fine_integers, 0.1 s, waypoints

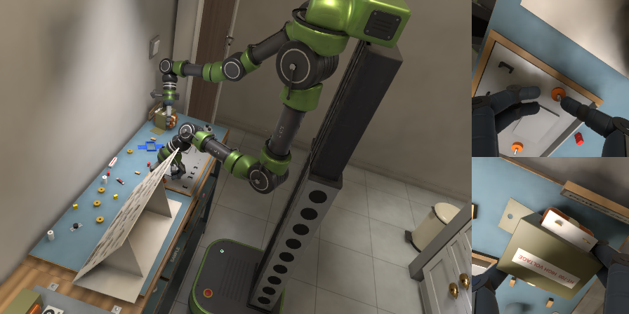R 604 -277 70, -1 0 -100, 45 -89 0, 82, tips 0 -51 145, 12 49 147, -12 49 147. L 445 96 53, -1 -1 -100, 89 46 -2, 25, tips 0 22 129, 12 -21 130, -12 -21 130. Base. Camera 135 1051 1021, 6 -78 -62, -95 -23 21
60401,-27674,6955,30539,7230,-97,8248,0,-5060,14505,1151,4922,14678,-1151,4875,14656,44461,9609,5317,-16327,-26800,277,2507,0,2155,12911,1152,-2072,13049,-1151,-2052,13048,0,0,0

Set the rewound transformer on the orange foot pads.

60398,-27663,10374,30615,7020,61,6732,0,-521,13381,1151,1103,13988,-1152,1169,13968,35239,9183,9542,-20582,-25027,-1276,2532,0,2181,12861,1152,-2079,13040,-1151,-2039,13090,-59,20,-10
